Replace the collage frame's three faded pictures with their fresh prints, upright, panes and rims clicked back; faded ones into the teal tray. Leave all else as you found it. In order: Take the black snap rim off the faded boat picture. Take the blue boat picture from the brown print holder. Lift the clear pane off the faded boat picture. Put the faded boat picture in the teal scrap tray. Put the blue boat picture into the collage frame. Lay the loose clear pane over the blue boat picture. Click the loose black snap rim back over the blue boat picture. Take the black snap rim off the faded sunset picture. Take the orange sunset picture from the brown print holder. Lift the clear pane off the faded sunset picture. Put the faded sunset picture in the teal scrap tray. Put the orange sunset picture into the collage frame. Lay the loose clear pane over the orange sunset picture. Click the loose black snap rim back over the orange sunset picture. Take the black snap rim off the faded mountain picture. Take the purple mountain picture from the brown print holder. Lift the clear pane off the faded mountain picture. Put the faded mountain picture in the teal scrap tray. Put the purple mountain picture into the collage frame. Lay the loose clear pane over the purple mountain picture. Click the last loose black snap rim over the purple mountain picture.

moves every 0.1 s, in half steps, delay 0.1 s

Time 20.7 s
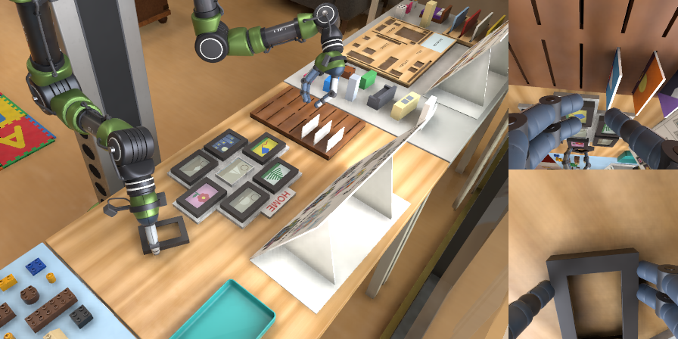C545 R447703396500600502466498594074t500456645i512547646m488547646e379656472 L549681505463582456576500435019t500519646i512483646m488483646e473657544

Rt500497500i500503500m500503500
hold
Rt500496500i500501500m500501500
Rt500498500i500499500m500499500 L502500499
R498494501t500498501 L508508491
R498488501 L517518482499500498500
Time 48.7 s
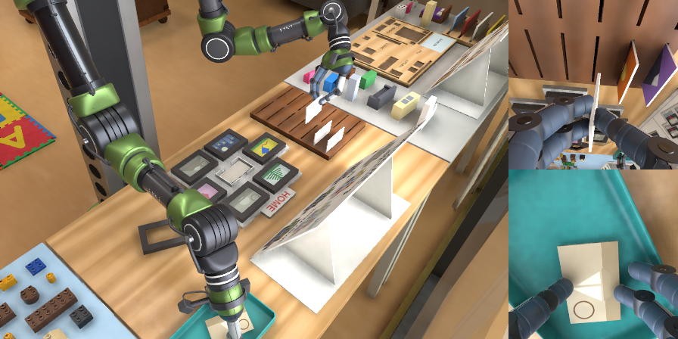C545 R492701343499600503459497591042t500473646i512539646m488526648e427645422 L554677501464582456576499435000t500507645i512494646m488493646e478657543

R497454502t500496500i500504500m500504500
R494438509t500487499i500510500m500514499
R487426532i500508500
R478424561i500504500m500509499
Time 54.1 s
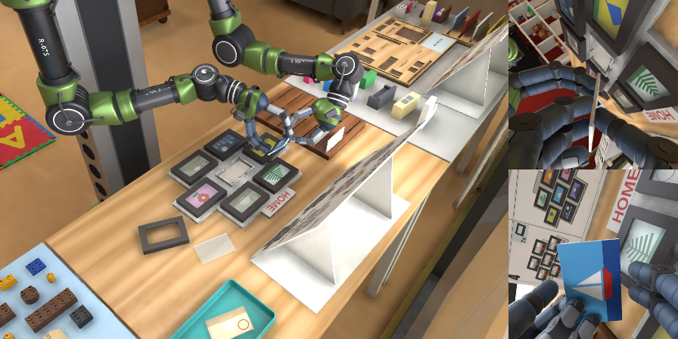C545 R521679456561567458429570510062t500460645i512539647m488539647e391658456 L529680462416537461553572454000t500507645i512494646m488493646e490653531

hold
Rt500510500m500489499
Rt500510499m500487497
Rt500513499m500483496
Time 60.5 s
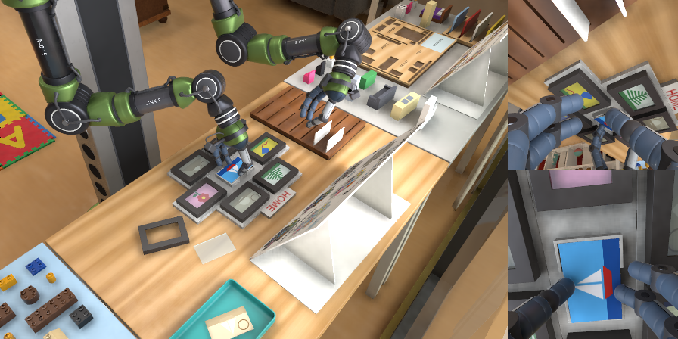C545 R493698450499600500424500565041t500475646i512539647m488527648e394658457 L543675475451587491517500401019t500519646i512483647m488483646e492652531

hold
R498500501
hold
hold
hold
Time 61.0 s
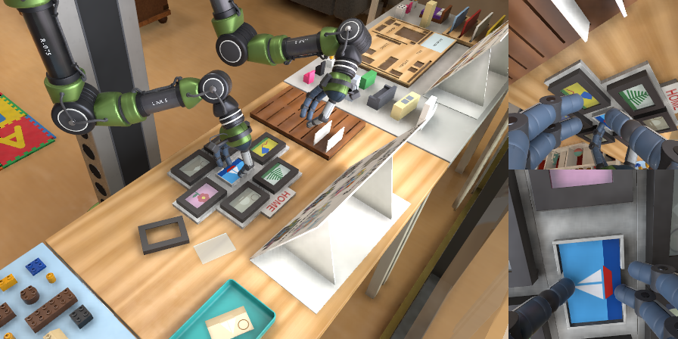C545 R493699450496600499424497565042t500474646i512539647m488527648e396658457 L543675475451587491517500401019t500519646i512483647m488483646e492652531

Rt500501500m500497499
Rt500499500m500499500
Rt500498500i500502500m500502500
Rt500497500i500503500m500503500
R498494501t500496500i500505500m500505500
R498488501t500487499i500508500m500511499
R498478501t500484499i500509500m500512499
R498470497t500489499i500504500m500508499
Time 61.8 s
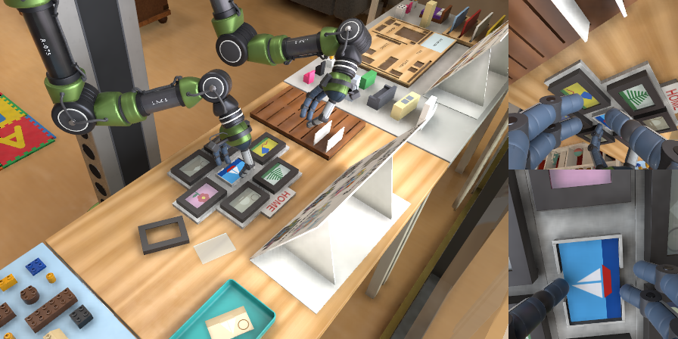C545 R493698450496600499424497565061t500463646i512547647m488536648e397658457 L543675475451587491517500401019t500519646i512483647m488483646e492652531

R496460485500502500500t500496500i500499500
R492456466500506500500i500495500
R485460434499512498500t500501500i500494500
R479470401499518498500i500493500
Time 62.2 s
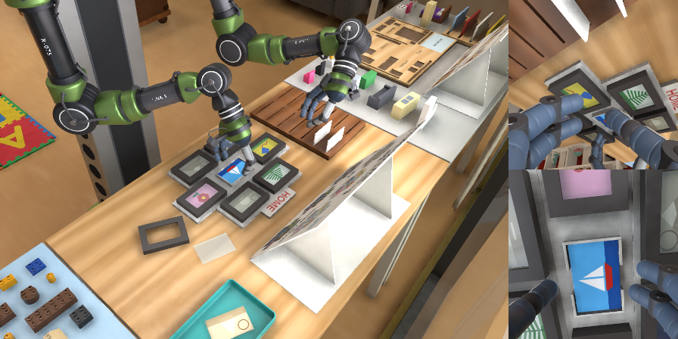C545 R492691446496600500425497567066t500459646i512545647m488539647e398658457 L543675475451587491517500401019t500519646i512483647m488483646e492652531

R474480375499522498500i500494500
R470488360500524497500
R470494353500526497500
R469500351499526498500
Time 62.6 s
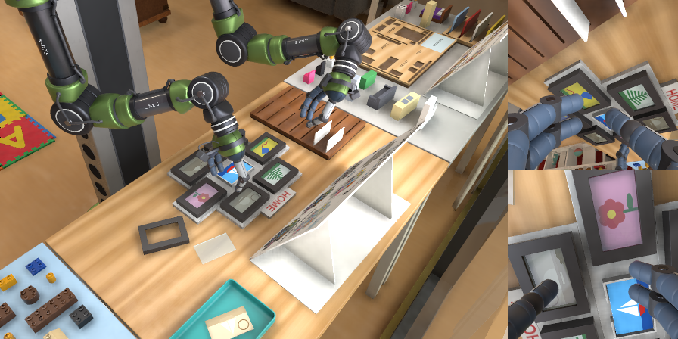C545 R489689425497600501434498575063t500460645i512539647m488539647e398658456 L543675475451587491517500401019t500519646i512483647m488483646e492652531

R470506353499526498500
R471510357499526498500
R472512369498522497500
R476512388498520497500
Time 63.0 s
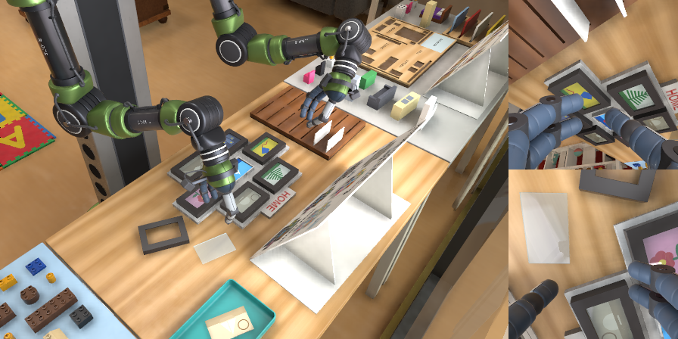C545 R485690402498600501445498584063t500460645i512539647m488539647e401658454 L543675475451587491517500401019t500519646i512483647m488483646e492652531

R479510416499514498500
R486506441499510498500
R491504467497506500500
hold
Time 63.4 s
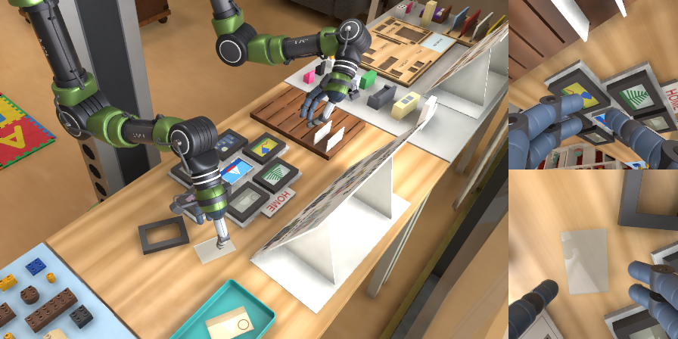C545 R482692391499600501451499587063t500460645i512539647m488539647e403657451 L543675475451587491517500401019t500519646i512483647m488483646e492652531

hold
R499498498
R498498501500500500500
hold
R498502501
R500512500
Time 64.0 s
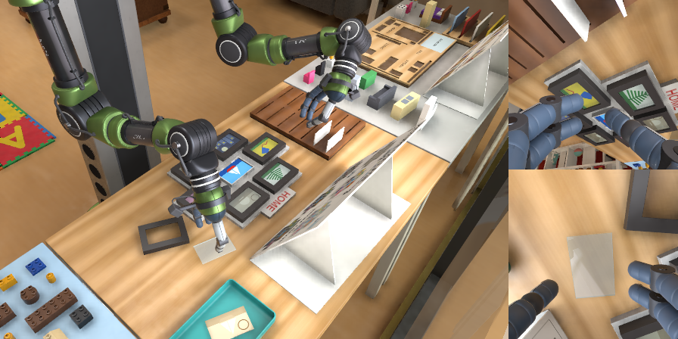C545 R482692390499600500452499588063t500460645i512539647m488539647e404657451 L543675475451587491517500401019t500519646i512483647m488483646e492652531

R500526500
R498538501
R498544501
R498542501
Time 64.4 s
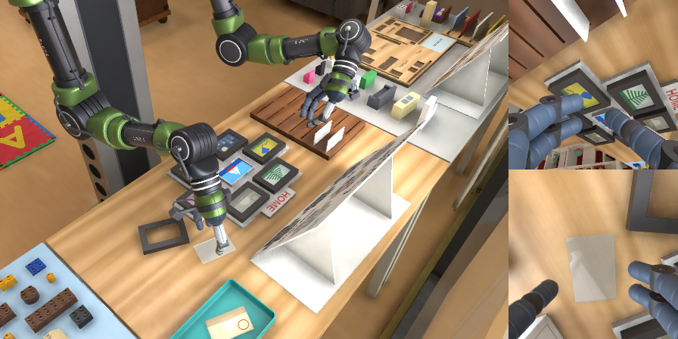C545 R482696390499600501452499588063t500460645i512539647m488539647e403658452 L543675475451587491517500401019t500519646i512483647m488483646e492652531

R498538501
R498528501
R497522500
hold
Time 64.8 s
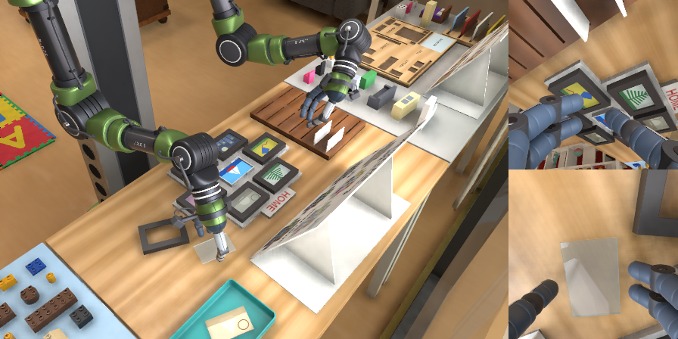C545 R482702390499600501452499588063t500460645i512539647m488539647e402658452 L543675475451587491517500401019t500519646i512483647m488483646e492652531

hold
hold
hold
Rt500510500m500492499
Rt500516500m500482499
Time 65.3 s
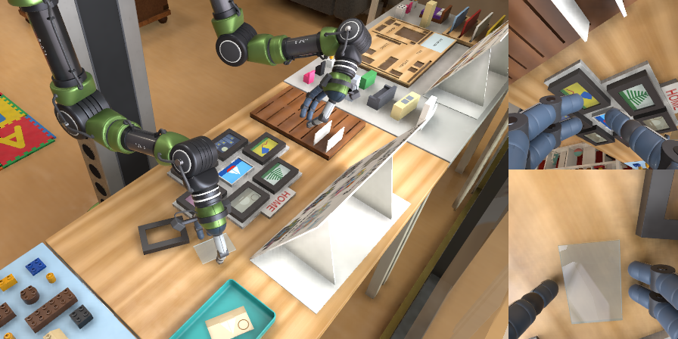C545 R482703390499600500452499588062t500460645i512539647m488539647e402658452 L543675475451587491517500401019t500519646i512483647m488483646e492652531

Rt500515500
hold
Rt500506500m500490500
Rt500507499m500487499
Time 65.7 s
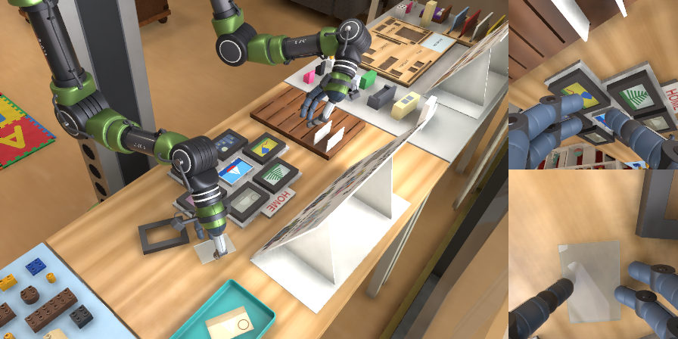C545 R482703390500600500452499588042t500474646i512539647m488526647e402658452 L543675475451587491517500401019t500519646i512483647m488483646e492652531

Rt500509499m500483498
Rt500511498m500480496
Rt500514496m500477493
Rt500516494m500476491
hold
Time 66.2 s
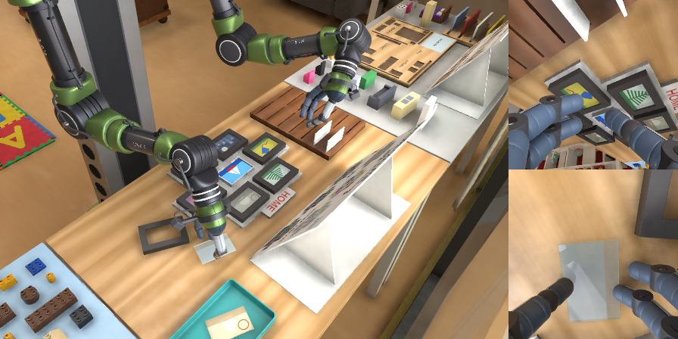C545 R482703390499600501452499588042t500473647i512539647m488525649e402658452 L543675475451587491517500401019t500519646i512483647m488483646e492652531

hold
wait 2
R498498501
R498492501
R498482501
